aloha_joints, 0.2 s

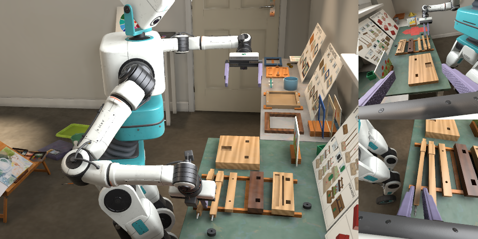R joints -48 35 48 116 -86 89 -87, 217 -376 41, 23 61 -76, 94 -33 2, 22. L joints 76 50 -74 65 140 -92 90, 495 195 236, -23 -83 -50, -96 27 0, 128. Torso joints 345. Base. Camera 62 -1485 796, 8 92 -38, 99 -11 -4
[1.331, 0.868, -1.293, 1.139, 2.440, -1.603, 1.573, 1.00, -0.843, 0.608, 0.833, 2.031, -1.493, 1.561, -1.518, 0.17, 0.345, 0.000, 0.000, 0.000]

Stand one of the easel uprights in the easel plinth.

[1.330, 0.868, -1.293, 1.139, 2.440, -1.603, 1.572, 1.00, -0.838, 0.612, 0.822, 2.140, -1.499, 1.547, -1.404, 0.23, 0.345, 0.000, 0.000, 0.000]
